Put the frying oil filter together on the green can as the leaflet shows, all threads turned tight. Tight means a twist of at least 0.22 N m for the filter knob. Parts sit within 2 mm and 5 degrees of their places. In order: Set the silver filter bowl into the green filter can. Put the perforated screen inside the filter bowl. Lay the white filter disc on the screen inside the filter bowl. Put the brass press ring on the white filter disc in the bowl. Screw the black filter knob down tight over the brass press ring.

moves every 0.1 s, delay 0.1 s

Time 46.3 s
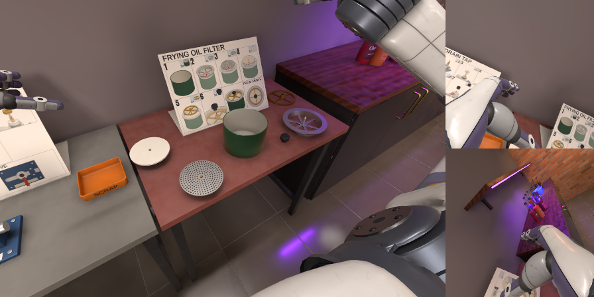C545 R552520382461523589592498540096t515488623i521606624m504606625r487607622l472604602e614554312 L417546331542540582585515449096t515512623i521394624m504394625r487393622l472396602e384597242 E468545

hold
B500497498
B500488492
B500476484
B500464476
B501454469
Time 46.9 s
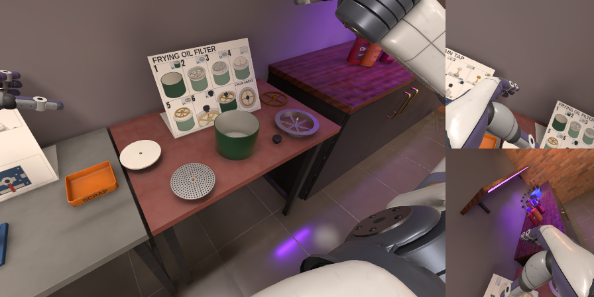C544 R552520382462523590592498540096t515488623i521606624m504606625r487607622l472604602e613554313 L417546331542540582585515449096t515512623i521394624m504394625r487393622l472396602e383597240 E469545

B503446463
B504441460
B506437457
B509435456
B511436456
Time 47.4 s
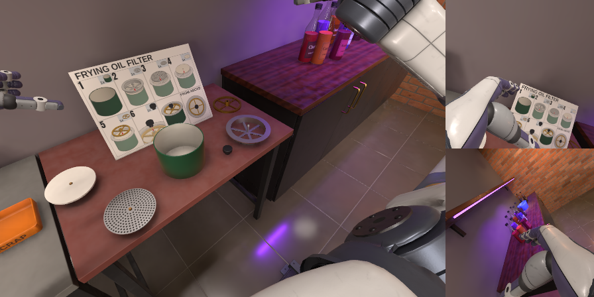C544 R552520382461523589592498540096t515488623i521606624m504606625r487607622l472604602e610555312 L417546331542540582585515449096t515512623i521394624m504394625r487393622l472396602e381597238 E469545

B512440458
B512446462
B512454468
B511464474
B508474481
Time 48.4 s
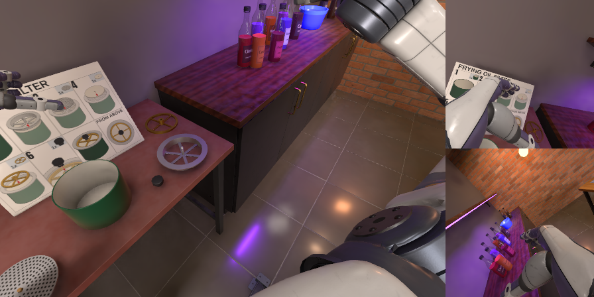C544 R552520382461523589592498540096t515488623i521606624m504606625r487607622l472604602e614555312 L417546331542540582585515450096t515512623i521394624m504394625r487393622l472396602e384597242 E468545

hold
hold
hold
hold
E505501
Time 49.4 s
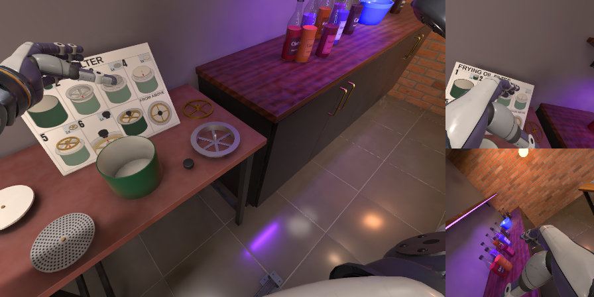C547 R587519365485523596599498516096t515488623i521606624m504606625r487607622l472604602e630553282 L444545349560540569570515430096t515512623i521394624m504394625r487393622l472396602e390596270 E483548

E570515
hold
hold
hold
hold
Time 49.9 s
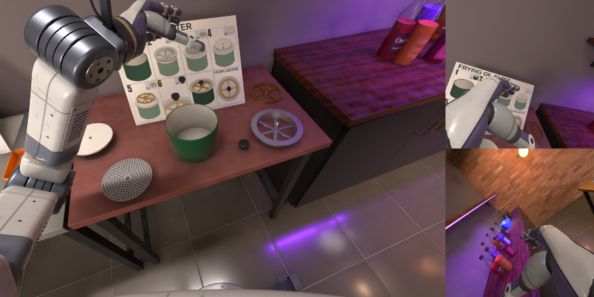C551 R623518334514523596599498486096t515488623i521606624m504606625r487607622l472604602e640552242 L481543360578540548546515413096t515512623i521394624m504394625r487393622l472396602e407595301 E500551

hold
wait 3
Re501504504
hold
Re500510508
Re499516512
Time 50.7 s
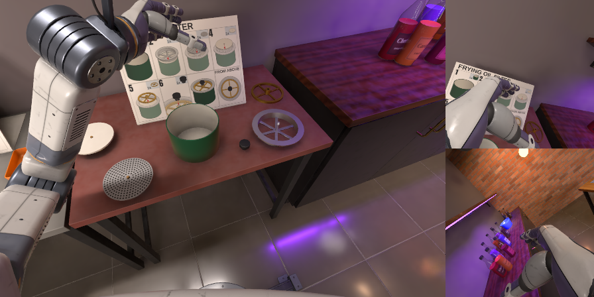C551 R623518333514523596599498486096t515488623i521606624m504606625r487607622l472604602e640553242 L482543360578540548546515412096t515512623i521394624m504394625r487393622l472396602e407595301 E500551

R499502501499500500500t500506501i500494501m500493500r500493500l500495503e498515514 L502500501499500500500t500494501i500506501m500507500r500507500l500505503
R494510506496498502500t500512501i500488501m500488500r500488500l500491505e499501507 L510500505496498500500t500489501i500512501m500512500r500512500l500509505
R489520510493497504500t500512501i500486501m500488500r500488500l500491504e500494504 L519499509492496500500t500488501i500514501m500512500r500512500l501509504
R484531515489495506500t500512500i500488500m500488500r500488500l501490504e497505516 L530498513489495499500t500487500i500512500m500512500r500512500l501510504
R479540520485493508500t500512500i500489500m500488500r500488500l501492503e493520531 L538499517485494499500t500488500i500511500m500512500r500512500l500508503
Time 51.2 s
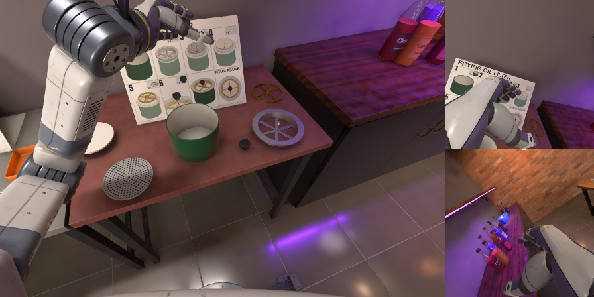C551 R620524336510530595599501489078t515500624i521592626m504594625r488594622l472595607e639556247 L487543363577544547549508413078t515500624i521408626m504406625r488406622l472405607e412592306 E500551

R476545524483492509500t500512500i500489500m500488500r500488500l500484502e490525537 L544503520482492500500t500488500i500511500m500512500r500512500l500516502e543467527
R474547525482492510500t500512500i500489500m500488500r500488500l500486501e489520532 L545509520480491500500t500488500i500511500m500512500r500512500l500514501e534455525
R472548524482492510500t500511500i500488500m500488500r500488500l500490499e490512526 L537522516478490500500t500489500i500512500m500512500r500512500l500510499e521459518
R472548523482492509500t500510500i500488500m500488500r500488500l500491499e492506521 L526536512478489500500t500490500i500512500m500512500r500512500l500509499e511472510
R472549524482491509500t500509500i500494500m500490500r500493500l500496500e491507521 L517546509479490500500t500491500i500506500m500510500r500510500l500504500e504481505
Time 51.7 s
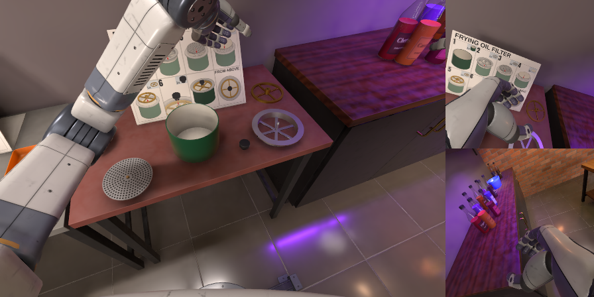C551 R605549348490558581599517500042t515518624i521574626m504575625r488575622l473576609e634566263 L508550372570559541562478425041t515482624i521426626m504425625r488425622l472424609e430575318 E500551

R473549525482491510500t500508500i500494500m500495500r500495500l500495500e490507521 L513550508479491499500t500492500i500506500m500505500r500505500l500505500e502484504
R473550526481492510500t500503500m500497500r500497500l500497500e488508523 L511552507479491499500t500497500m500503500r500503500l500503500e501485504
R474549526482492510500t500499500i500498500m500499500 L511551506480491500500i500502500e505487503
R473549525482491510500t500506499i500496499m500497500e483512525 L511550506480491500500t500494499i500504499m500503500e512495502
R474550525482492510500t500502500i500500499m500499500e483509525 L512550507480491499500t500498500i500500499m500501500e520506500
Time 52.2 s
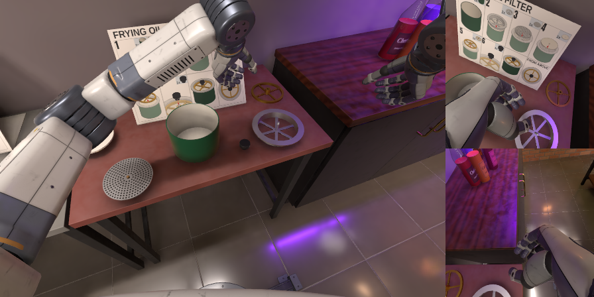C551 R590576360467577555593536507027t515525624i521566626m504567625r488567622l472569609e628570275 L515578375564571528573454450026t515475625i521434626m504433625r488433622l472431609e433566320 E500551

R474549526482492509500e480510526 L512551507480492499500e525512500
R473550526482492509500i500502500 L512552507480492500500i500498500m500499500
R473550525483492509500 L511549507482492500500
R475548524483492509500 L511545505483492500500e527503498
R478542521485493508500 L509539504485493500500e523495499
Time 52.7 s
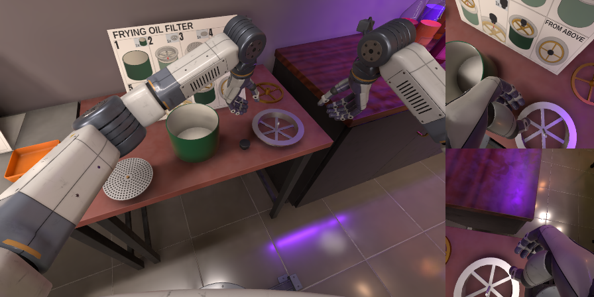C551 R575603372447582521584553505024t515527624i521566625m504566625r488567622l472569609e616577289 L521604378562578511578441481024t515472624i521434625m504434625r488433622l472431609e446571320 E500551

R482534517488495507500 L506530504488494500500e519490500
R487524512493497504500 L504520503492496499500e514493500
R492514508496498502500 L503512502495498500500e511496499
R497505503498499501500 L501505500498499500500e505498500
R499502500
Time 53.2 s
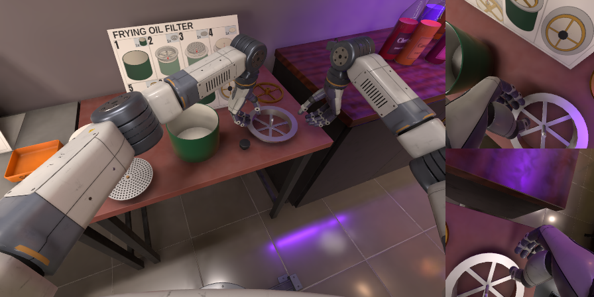C551 R568617379439579503579561502024t515527624i521566625m504566625r488567622l472569609e604581299 L524617379561579502579439497024t515472625i521434625m504434625r488433622l472431609e455568319 E500551

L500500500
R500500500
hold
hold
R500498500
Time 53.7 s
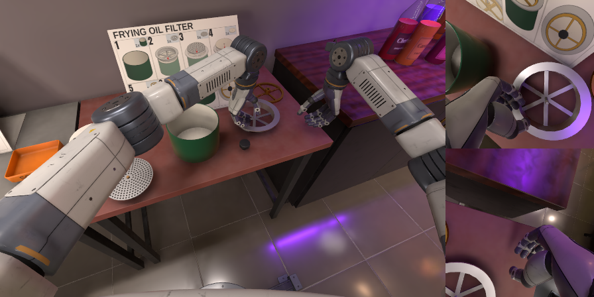C551 R568617379438579503579562502024t515527624i521566625m504566625r488567622l472569609e603581300 L524617379562579502579438497024t515472625i521434625m504434625r488433622l472431609e456569319 E500551

R500490500 L500496500
R500480500 L500492500e499492502
R500473500 L500490500e498488503
R500471500e502484505 L500491500e498490502
R500475500e504483504 L500493500e499492501
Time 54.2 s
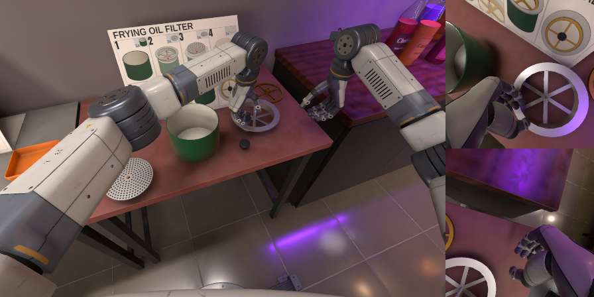C551 R568608379438579503579562502024t515527624i521566625m504566625r488567622l472569609e603578301 L524614379562579503579438497024t515472625i521434625m504434625r488433622l472431609e455566320 E500551

R500482500e503485502 L500495500e498493502
R500492500 L500497500
hold
R500500500
hold
B500500499
B502494489
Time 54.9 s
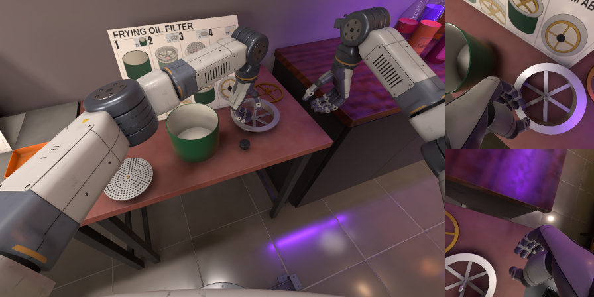C551 R568602379438579503579562502024t515527624i521567625m504566625r488567622l472569609e605572302 L524612379562579502579438497024t515472625i521434625m504434625r488433622l472431609e455563320 E500551

B506484473
B509477462
L505501501 B509478464
B506487479
hold
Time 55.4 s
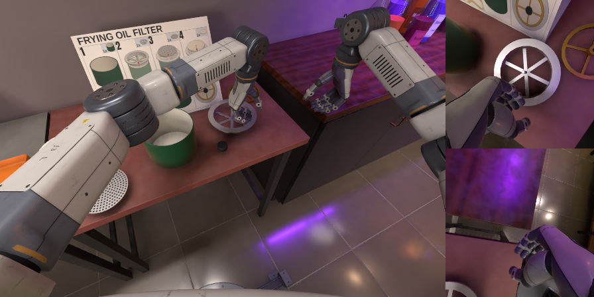C551 R567602379438579503579562502024t515527624i521567625m504566625r488567622l472569609e603572302 L523612379561579502579439497024t515472625i521434625m504434625r488433622l472431609e453563320 E500551

hold
hold
hold
hold
hold
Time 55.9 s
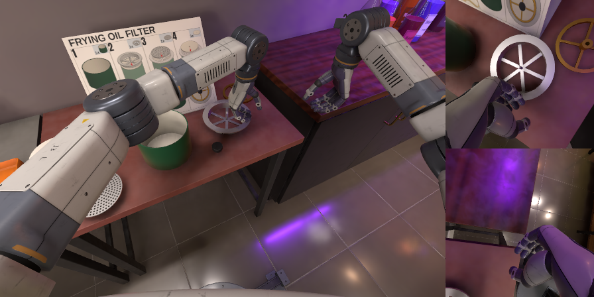C551 R568602379438579503579562502024t515527624i521567625m504566625r488567622l472569609e605572302 L524612379562579502579438497024t515472625i521434625m504434625r488433622l472431609e455563321 E500551

hold
hold
hold
hold
R488504504 L488500504e489495502
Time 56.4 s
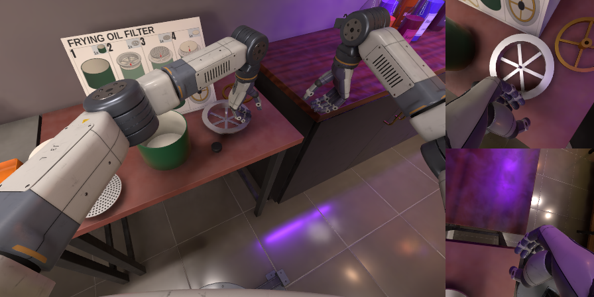C551 R568602379438579503579562502024t515527624i521567625m504566625r488567622l472569609e605572302 L524612379562579502579438497024t515472625i521434625m504434625r488433622l472431609e455563320 E500551

R474507508 L473500507e476494503
R459511512 L458500512e467496503
R450514515 L449500514
R444517517500499500500 L444501516500499500500
R443517518 L442503516
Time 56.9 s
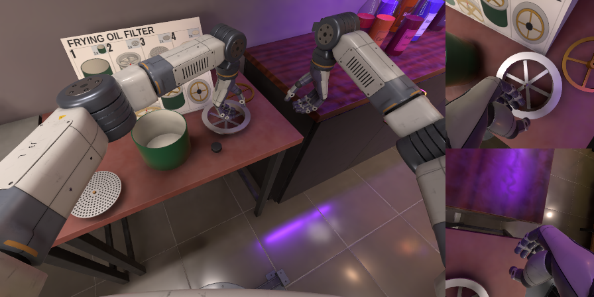C551 R552607384438579503579562502024t515527624i521567625m504566625r488567622l472569609e595574308 L508612384562579503579438497024t515472625i521434625m504434625r488433622l472431609e442561322 E500551

R446515516 L447505515
R454513513 L455506513
R467509510 L468505509
R479506507 L478503506
R491503503 L490502503
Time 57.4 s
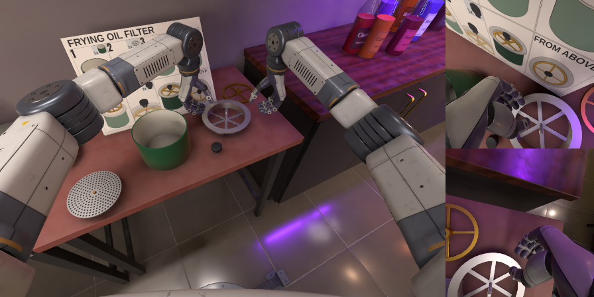C551 R527614391438579502579562502024t515527624i521567625m504566625r488567622l472569609e573574316 L483614391562579503579438498024t515472625i521433625m504434625r488433622l472431609e428563320 E500551

R497501501
L501500500
R500500500500499500500 L501500500500499500500
L500500500
hold
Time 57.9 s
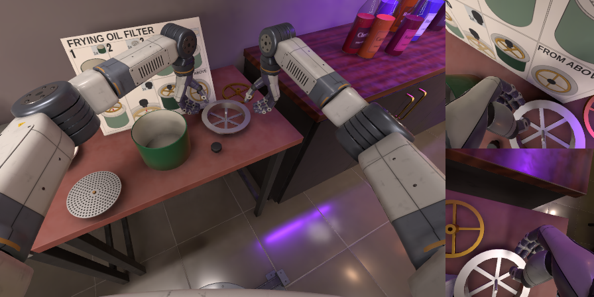C551 R524615392438579502579562503024t515527624i521567625m504566625r488567622l472569609e570574317 L480615392562579503579438498024t515472625i521434625m504434625r488433622l472431609e426564320 E500551

R500501500
R501505500 L499505500
R501511500 L497511500
R500517500 L498516500
R499519500 L501518500
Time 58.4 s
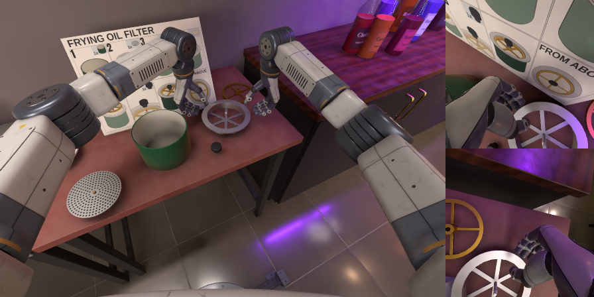C551 R525618392438579502579562503024t515527624i521567625m504566625r488567622l472569609e570575317 L480618392562579504579438499024t515472625i521434625m504434625r488433622l472431609e426565320 E500551

R499517500e501505498 L502518500
R499514500 L502515500
R498510500 L502509500500500501500
R496506500 L503505500
R494502500 L505502500
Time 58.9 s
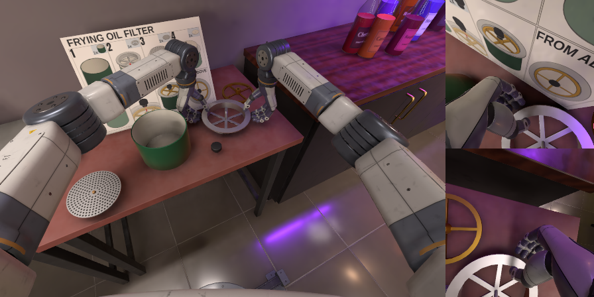C551 R524625392438579502579562503024t515527624i521567625m504566625r488567622l472569609e570578316 L481625392561579503579439499024t515472625i521434625m504434625r488433622l472431609e427568319 E500551

R493500500 L507501500
R493500500 L507500500
R496499500 L505499500
R498494500 L502494500
R499487500 L500487500
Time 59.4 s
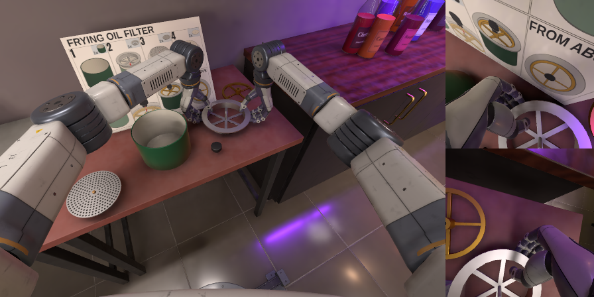C551 R521625392438579502579562503024t515527624i521567625m504566625r488567622l472569609e568578316 L483625392561579503579439499024t515472625i521433625m504434625r488433622l472431609e430569319 E500551

R500479500 L500479500i500501500
R500471500r500498499 L500471499
R500461500501499500500i500498501 L500461498500499500500e497480503
R499454499 L499454497i500502500r500502499e495476502
R495451493500498500500e505471505 L495451491500498500500e486477501
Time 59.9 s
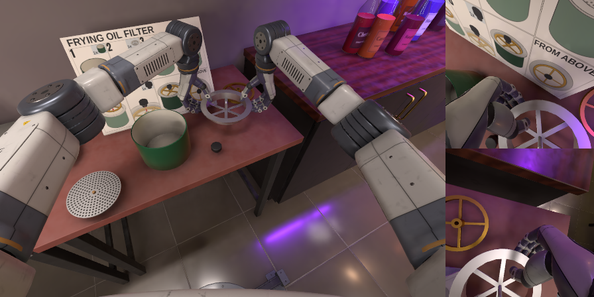C551 R521611392438579502579562504025t515527624i521568626m504566626r487568621l472569609e568573317 L483611391561579504579439500025t515472625i521432625m504433626r487432622l472431609e429563320 E500551

R488455484i500498499r500498500e507475503 L490455482500498500500i500503500e476482497
R481468473500498500500i500497499e508489501 L482468470500498499500
R474482464500497500500e512495498 L475482461499498500500
R471493459i500498499e514493498 L471493456499498500500r500502500
R470498457499498500500e512488499 L471498455
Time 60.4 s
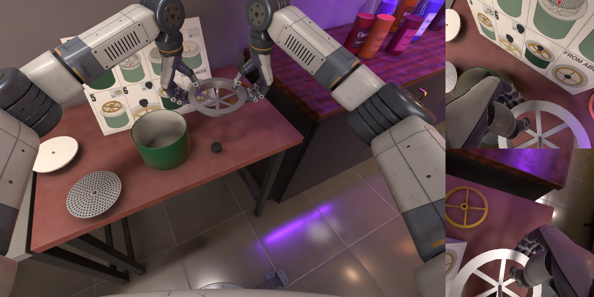C551 R512594380438579500579561507024t515527624i521567626m504566626r487567622l472569609e573564318 L475594378561579507579439503024t515472625i521434626m504433625r487432621l472431609e414556317 E500551

R471500456499498500500e508492499 L471500454499499499500
R471500457499498500500e503492500 L471500454499499500500
R473500460499498500500e498495501 L473500458499499500500r501503499
R477500466e496498501 L477500464499499500500
R483500475e495501501 L483500473i500502499
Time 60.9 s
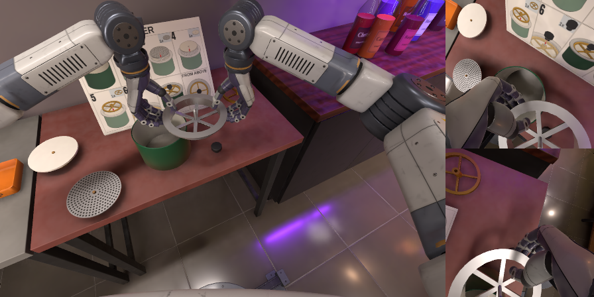C551 R497594358439579498579561509024t515527624i521566625m504566626r487567622l472569609e576560318 L460594355561579508579439504024t515472625i521434626m504433625r488433622l472431609e391559304 E500551

R489500484500499501500r501498499e496501501 L490500482499499500500
R495500492 L495501491
R499500497499499500500
Li500501500
Ri499498500 Lr499501500
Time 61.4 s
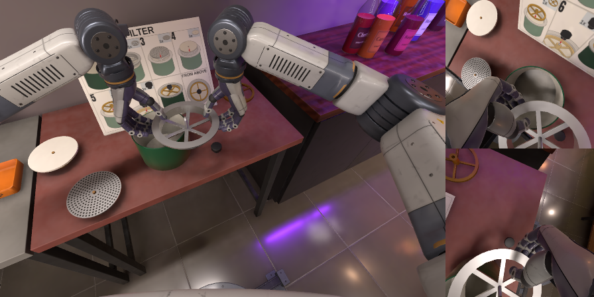C551 R493594352439579497578561510024t515527624i521566625m504566626r488567621l472569609e575560318 L456594349561579509579439506023t515472625i521435625m504433625r488434621l472431609e383560298 E500551

R498499500r499499500 L499499500i499500500
R488499503 L489499503
R476499506e479490505 L477499506
R465500508e470485506 L465500509i500501500
R459500510e463486505 L459501510
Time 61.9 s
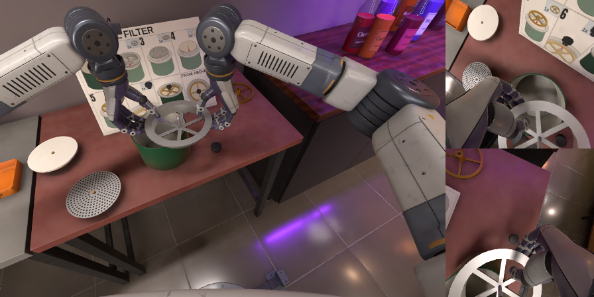C551 R486594354438579497578562510024t515527624i520566626m504566626r487567622l472569609e570559320 L449594351561579508579439506024t515472625i520433625m504433625r487433622l472431609e381559296 E500551

R464501508i501498500 L464502509r501502499
R473503506 L473504506
R486509504r501498499 L486508503i501502499r501502499
R494514502i500498499 L495513502
R499516500 L499516501
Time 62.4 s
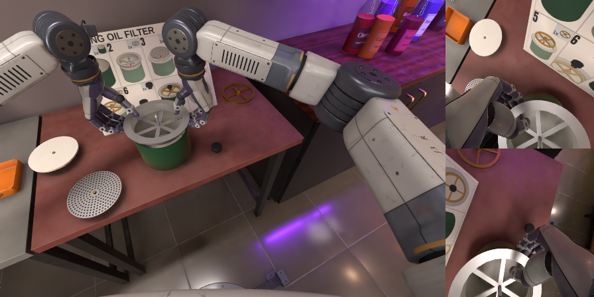C551 R472597358439579496578561510024t515527624i521566626m504566625r488567621l472569609e554556321 L435597354561579508579439506024t515472625i521434625m504433625r488433621l472431609e375560289 E500551

R500514500r500499500 L500514500
R500508499 L500508499
R500502499
hold
hold
R501500500 L501500499i499501500
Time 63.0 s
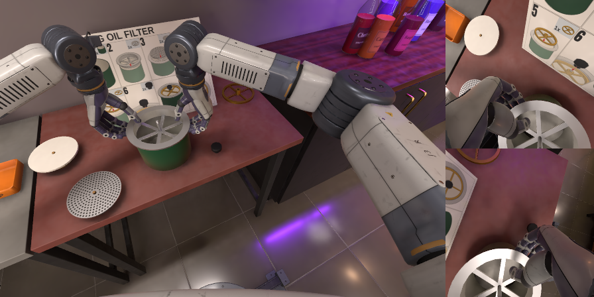C551 R472602358439579497578561510024t515527624i521566625m504567625r488567622l472569609e554559321 L435602354561579508579439506024t515472625i522434625m504433625r488433621l472431609e375562288 E500551

R501502500 L501502499
R501503499 L501503500r500501500
R500504499 L500504500
R500504500i499499500 L500504500r499501500
R501504500 L499504499i500502500
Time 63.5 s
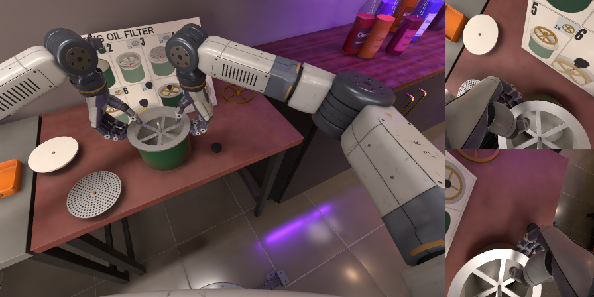C551 R472604358438579497578562510024t515527624i521565625m504566625r488566621l472569609e555560321 L435604354561579508579439506024t515472625i521434625m504433625r488433622l472431609e375562288 E500551

R504503500i500501500r500501500 L496503499i500501500
R508501501 L493501499i500499500
R510499501 L490499499r501499500
R511496501 L489497499
R509487501 L491490499
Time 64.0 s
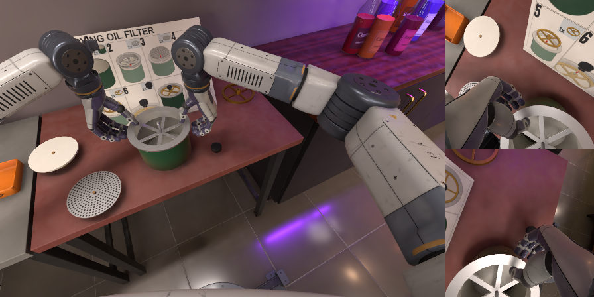C551 R475604358439579497578561510024t515527625i521566625m504566625r488567621l472569609e557561321 L432604354561579508579439506024t515472625i521434625m504433625r487433621l472431609e374562287 E500551

R506476500 L494482499
R503469500e502482501 L497477499
R502467500e500479501 L498477500
R501472500e500477500 L500481500e501497502
R500481500e501478500 L500487501e499492500
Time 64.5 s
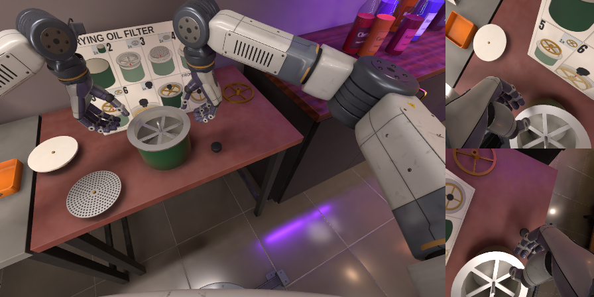C551 R478590358439579497578561510024t515527625i521566625m504566625r488567621l472569609e559554321 L429594354561579508579439506024t515473625i521434625m504433625r488433622l472431609e373559286 E500551

R500491500e501487500 L500494500e499494500
hold
hold
hold
B499501500
B496508500
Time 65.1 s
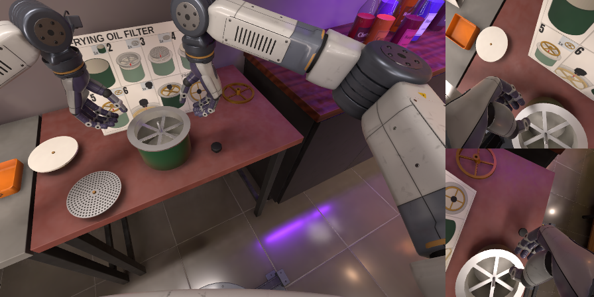C551 R478587358439579497578561510024t515527625i521566625m504566625r488567621l472569609e559548321 L430592354561579508579439506024t515473625i521434625m504433625r488433622l472431609e373558286 E500551

B490522500
B483536500
B478544499
B477547499
B480542500
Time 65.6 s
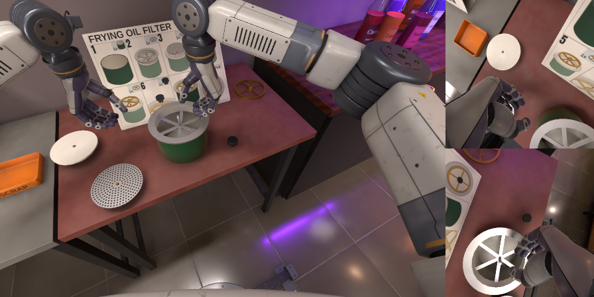C551 R478587358439579497578561510024t515527625i521566625m504566625r488567621l472569609e562548323 L430592354561579508579439506024t515473625i521434625m504433625r488433622l472431609e376558288 E500551

B485530500
B492515500
hold
hold
hold
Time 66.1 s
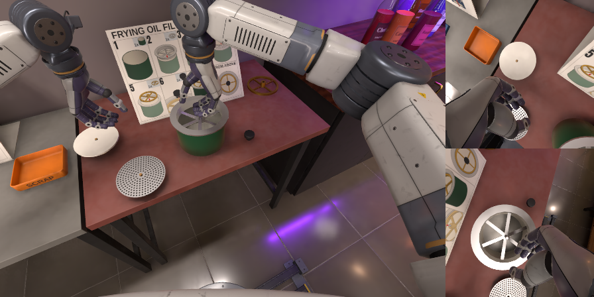C551 R478587358439579497578561510024t515527625i521566625m504566625r488567621l472569609e559548321 L430592354561579508579439506024t515473625i521434625m504433625r488433622l472431609e373558286 E500551

hold
hold
hold
hold
R493500493500499500500t500498500i500502500m500502500r500502500l500502500 L500504494500499501500t500502500i500498500m500498500r500498500l500498500
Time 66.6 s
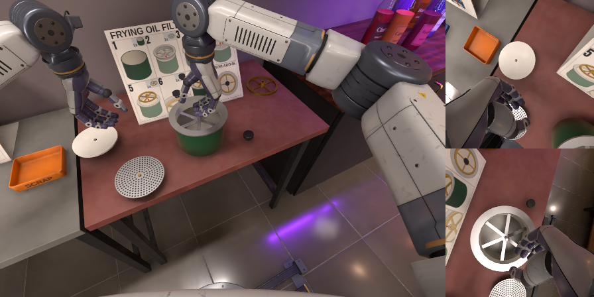C551 R478587358439579497578561510024t515527625i521566625m504566625r488567621l472569609e560548321 L430592354561579508579439506024t515473625i521434625m504433625r488433622l472431609e373558286 E500551

R484500483500498499500t500493500i500507500m500507500r500507500l500507500 L498509486500498501500t500507500i500493500m500493500r500493500l500493500
R474500473501497498500l500506500 L495514479500496501500l500494500
R469500468501496498500 L494517474500495502500
R465505464501494497500e473497499 L494521469500495503500
R466513464501494497500e472494498 L495523467500494503500
